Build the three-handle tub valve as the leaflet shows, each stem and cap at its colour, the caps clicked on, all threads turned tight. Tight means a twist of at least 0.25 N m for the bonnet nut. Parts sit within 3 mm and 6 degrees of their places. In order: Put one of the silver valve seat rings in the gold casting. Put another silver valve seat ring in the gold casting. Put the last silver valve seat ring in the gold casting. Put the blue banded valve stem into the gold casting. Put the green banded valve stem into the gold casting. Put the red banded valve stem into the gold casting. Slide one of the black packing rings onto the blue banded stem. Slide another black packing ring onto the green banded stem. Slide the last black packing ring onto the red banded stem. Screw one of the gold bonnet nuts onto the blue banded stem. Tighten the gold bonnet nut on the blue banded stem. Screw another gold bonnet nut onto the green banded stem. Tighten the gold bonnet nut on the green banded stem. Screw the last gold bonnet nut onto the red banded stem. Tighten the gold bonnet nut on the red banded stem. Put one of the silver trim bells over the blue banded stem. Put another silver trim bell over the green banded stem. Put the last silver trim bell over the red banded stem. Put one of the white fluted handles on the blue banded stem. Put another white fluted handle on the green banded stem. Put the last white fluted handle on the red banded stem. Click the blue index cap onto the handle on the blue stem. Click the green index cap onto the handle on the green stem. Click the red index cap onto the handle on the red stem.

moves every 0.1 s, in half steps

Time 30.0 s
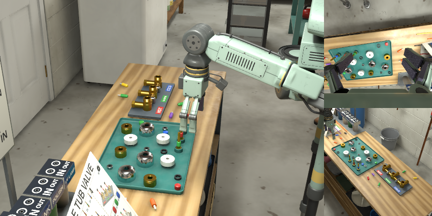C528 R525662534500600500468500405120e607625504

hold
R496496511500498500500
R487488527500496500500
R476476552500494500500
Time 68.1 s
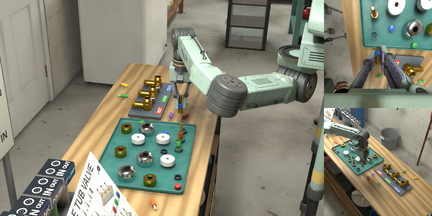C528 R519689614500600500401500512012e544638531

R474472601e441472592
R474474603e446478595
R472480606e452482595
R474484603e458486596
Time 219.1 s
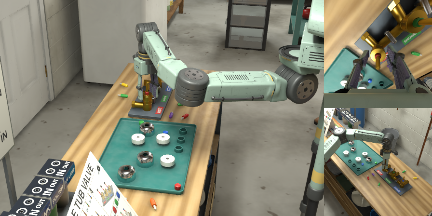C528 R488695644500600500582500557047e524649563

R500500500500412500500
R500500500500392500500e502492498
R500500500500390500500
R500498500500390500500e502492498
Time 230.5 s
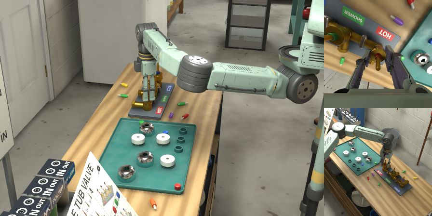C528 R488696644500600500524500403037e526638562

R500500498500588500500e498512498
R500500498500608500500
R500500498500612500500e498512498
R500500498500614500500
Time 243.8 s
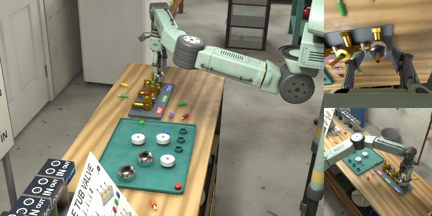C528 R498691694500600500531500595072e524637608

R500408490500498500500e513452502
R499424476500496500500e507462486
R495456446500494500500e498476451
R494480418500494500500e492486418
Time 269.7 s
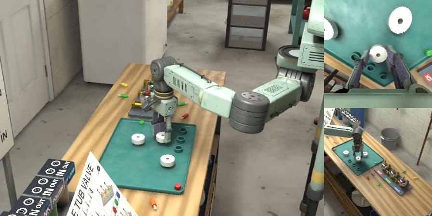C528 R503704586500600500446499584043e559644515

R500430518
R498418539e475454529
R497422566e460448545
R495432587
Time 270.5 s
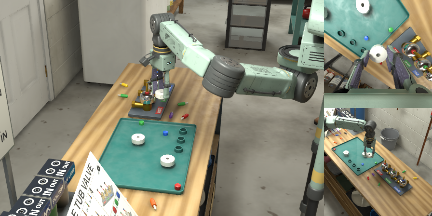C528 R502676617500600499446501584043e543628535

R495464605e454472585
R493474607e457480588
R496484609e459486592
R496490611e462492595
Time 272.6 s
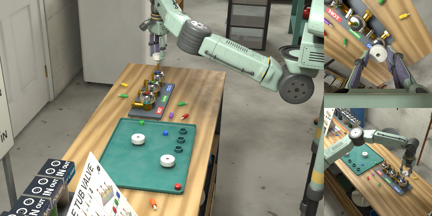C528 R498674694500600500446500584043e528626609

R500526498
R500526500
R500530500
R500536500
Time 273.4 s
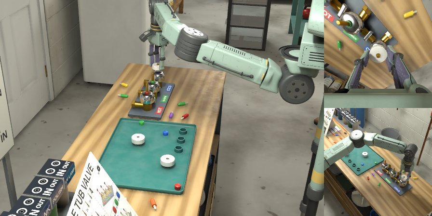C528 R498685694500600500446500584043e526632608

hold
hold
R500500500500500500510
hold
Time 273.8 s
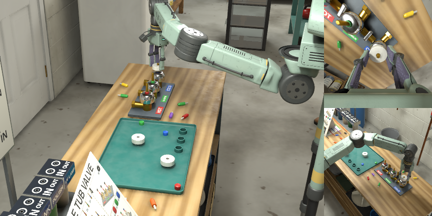C528 R498685694500600500446500584048e525632608

hold
hold
hold
hold
R500480500500500500506e505484503
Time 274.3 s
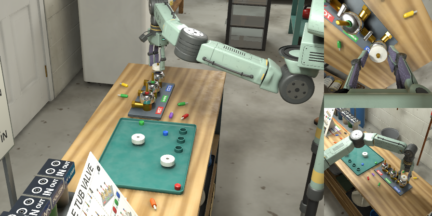C528 R498685694500600500446500584053e525632608

R500458498e507474507
R498440490e508470500
R497440476e505474485
R491460447e498478451
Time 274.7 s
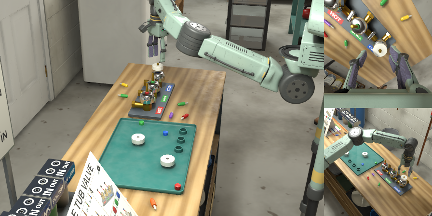C528 R498674690500600500446500584059e527627607

R487480417e492486422
R484496401e493490405
R485500395e499492402
R485500395e503494405
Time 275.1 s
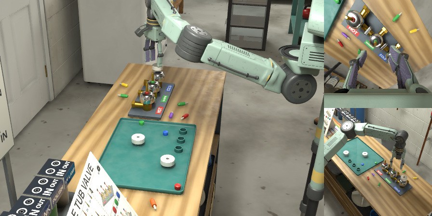C528 R494672670499600500446499584059e526624588

R484502391e507498405
R484502391e512502406
R485502395e517502413
R482504391e521502414
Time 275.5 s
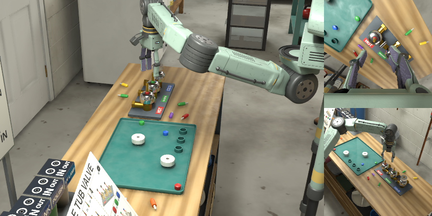C528 R492673650499600500446499584059e529624568

R482506391e526504415
R484512393e526510419
R485520397e528516425
R485528395e530520427
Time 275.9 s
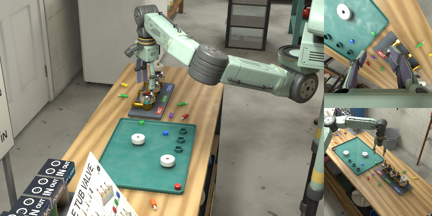C528 R488675628500600500446499584059e534626551

R485536397e532524428
R486540401e532524434
R484544401e532528438
R484546401e535526442
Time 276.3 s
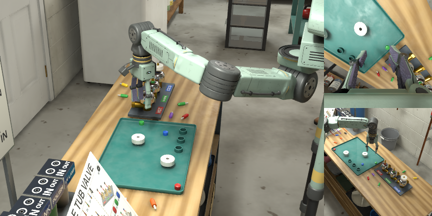C528 R485684604500600500446500584059e541631536

R484546403e534526448
R486548413e532528455
R489550427e525528464
R495544454
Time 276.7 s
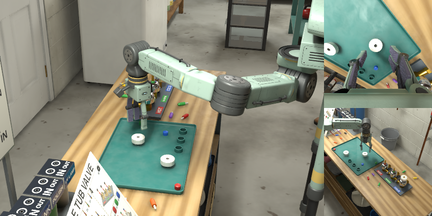C528 R482695587500600500446500584059e548637526

R498536480
R499522496
hold
hold
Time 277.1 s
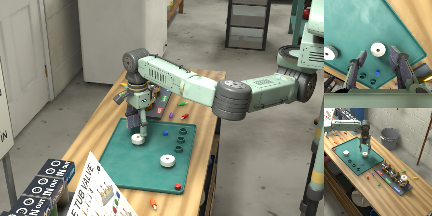C528 R482699585500600500446500584059e549640525

hold
hold
R500520500
R502538500
R502544502
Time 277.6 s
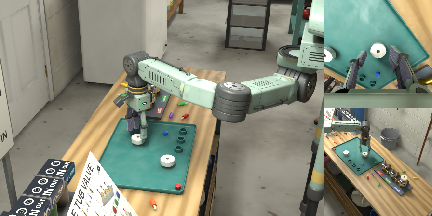C528 R482702586500600500446500584059e548642524

R500534500e500512498
R500520500
hold
hold
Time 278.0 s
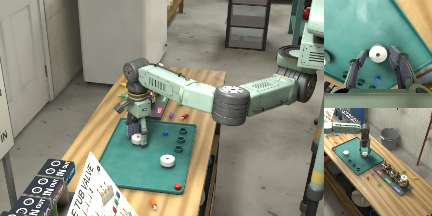C528 R482707586500600500446500584059e548644524

R500500500500500500479
hold
hold
hold
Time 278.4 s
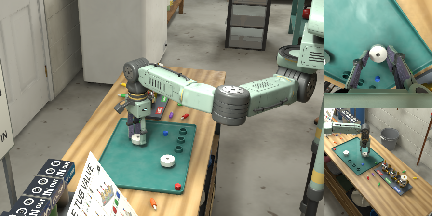C528 R482707586500600500446500584047e548644524

hold
hold
hold
hold
R500500500500500500490
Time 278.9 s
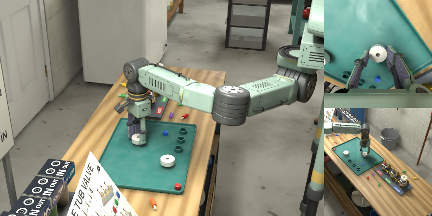C528 R482707586500600500446500584043e548644524

hold
hold
hold
hold
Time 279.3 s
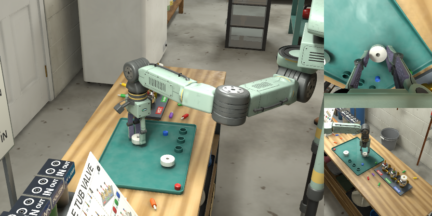C528 R482707586500600500446500584043e548644524

R500478500
R500452502
R502426518e497460513
R506418538e487454525
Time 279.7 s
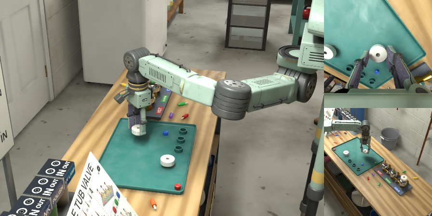C528 R482698587500600500446500584043e548640525

R509418565e477456537
R510428582e469464547
R513434593e466462556
R511438596e466462562
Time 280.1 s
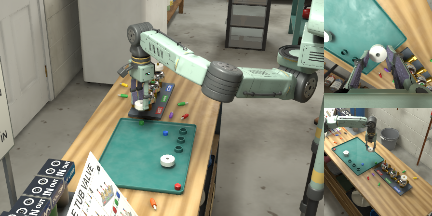C528 R485681605500600500446500584043e543631534

R514446599e466466566
R514456601e467474568
R514468609e464478577
R514478609e467484578
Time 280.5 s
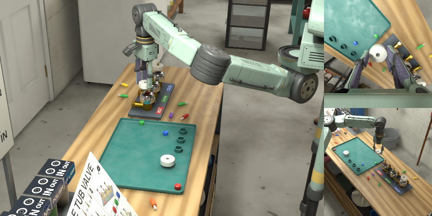C528 R487672627500600499446501584043e535625549

R515488613e468490582
R515496613e470492586
R515500613e473496589
R516502611e477500588
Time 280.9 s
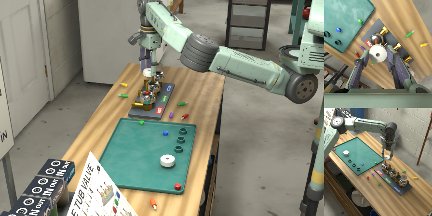C528 R491671651500600499446501584043e529623567

R515502605e483502587
R513504593e488502580
R510508567e493506556
R504510538e496506529
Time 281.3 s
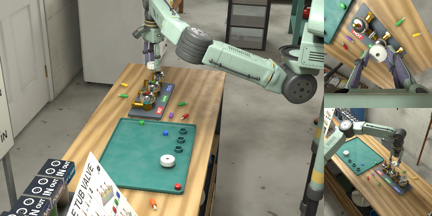C528 R493673668500600499446501584043e526624584

R501508514
hold
hold
R500500500
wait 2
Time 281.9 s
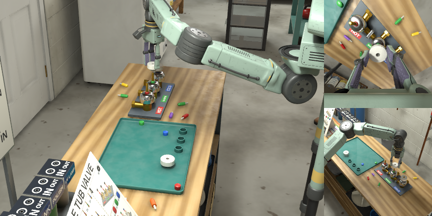C528 R493673669500600500446500584043e526624586

hold
R498510500
R498522500
R500528500
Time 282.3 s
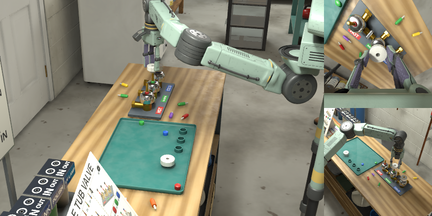C528 R493676669500600500446500584043e525626586

R500528500
R500530500
R500534500e497510496
R500532500
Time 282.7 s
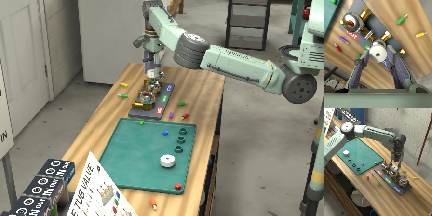C528 R493683669500600500446500584043e524629585

R500524500
R500512500
hold
hold
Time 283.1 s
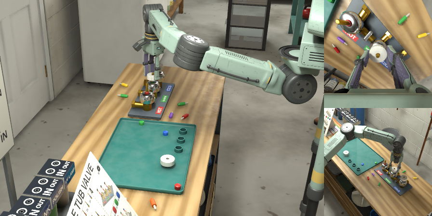C528 R493685669500600500446500584043e524630584

R500500500500500500510
hold
hold
hold
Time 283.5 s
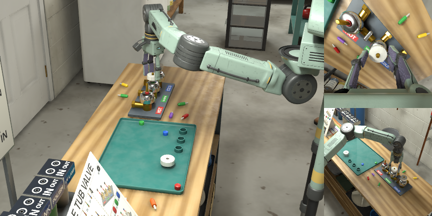C528 R493685669500600500446500584053e524630584

hold
hold
R500478500500500500506
R500456498
R502438489e511470494
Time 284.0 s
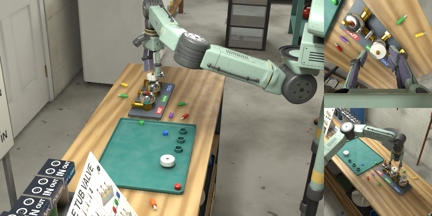C528 R493681669500600500446500584057e525628585

R505440473e513466481
R506458440e514476446
R510482410e515488415
R511498394e522496398
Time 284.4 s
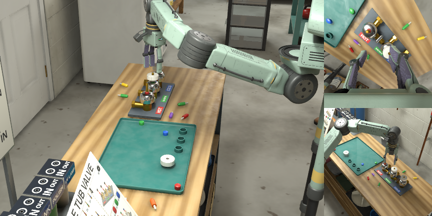C528 R495672655499600500446500584059e528623574

R514502389e528498396
R514502387e532502398
R513504385e539504400
R513508385e544508403
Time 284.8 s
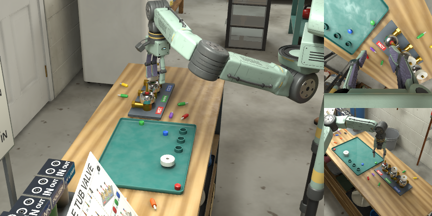C528 R498673631499600500446499584059e534623553

R514510387e549510408
R512514389e552514412
R513522391e553522418
R513528391e557524421
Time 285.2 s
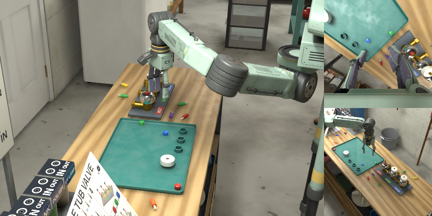C528 R500675611499600500446499584059e545626534

R512530389e562526424
R513532391e563530430
R513532393e565532436
R513532395e566528444
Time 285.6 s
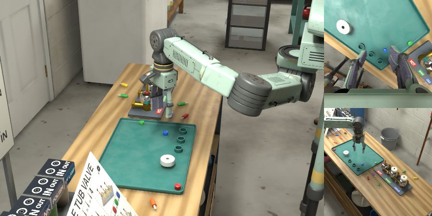C528 R503682588500600500446500584059e559633518

R513532391e571526447
R511532394e570526453
R511534394e567528460
R513538402e566530464
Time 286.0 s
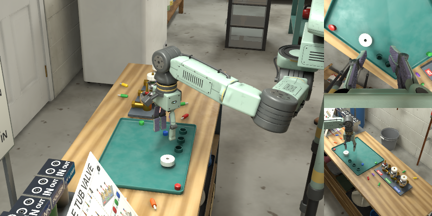C528 R506690563500600500446500584059e574639508

R510540418e554530473
R508540447e535524483
R503538475e513516493
R501522494
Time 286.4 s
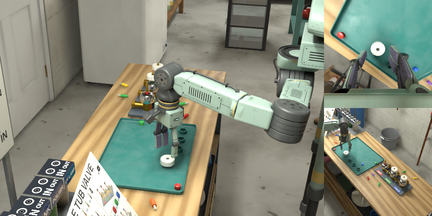C528 R507697553500600500446500584059e582644504

hold
R500500500
hold
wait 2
R500520500
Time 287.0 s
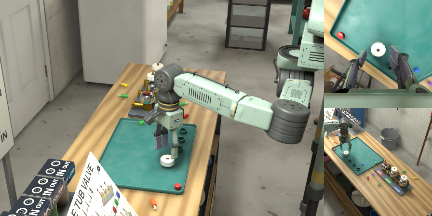C528 R507698553500600500446500584059e582644504

R500538500
R500544500
R500536500
R500520500
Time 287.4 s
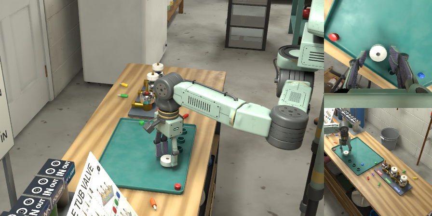C528 R507706553500600500446500584059e582649503

hold
hold
R500500500500500500479
hold
hold
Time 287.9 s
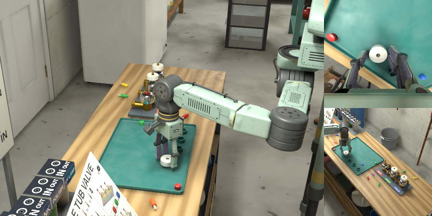C528 R507707553500600500446500584053e582650503

hold
hold
hold
hold
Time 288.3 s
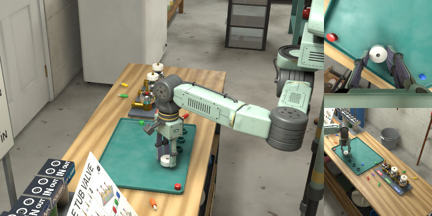C528 R507707553500600500446500584044e582650503

hold
R500500500500500500490
hold
hold
hold
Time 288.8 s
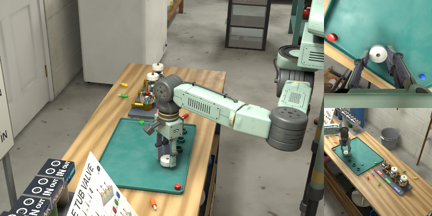C528 R507707553500600500446500584043e582650503

hold
R500478500
R499456504e500472502
R495434517e487460509
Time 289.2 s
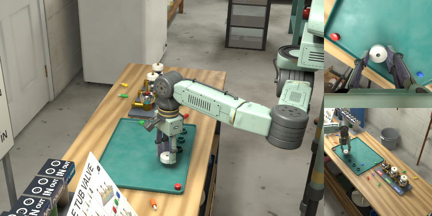C528 R507704553500600500446500584043e582647503

R493426536e473458516
R486432564e456460523
R483446585e439464533
R479452598e431466541
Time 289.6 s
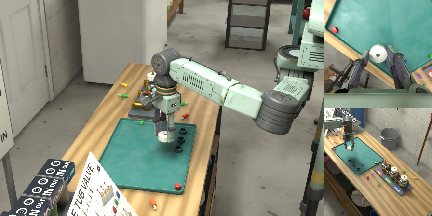C528 R504689565500600500446500584043e573639508

R479452598e430464547
R481456596e433468550
R479456598e435468554
R479458600e435470560
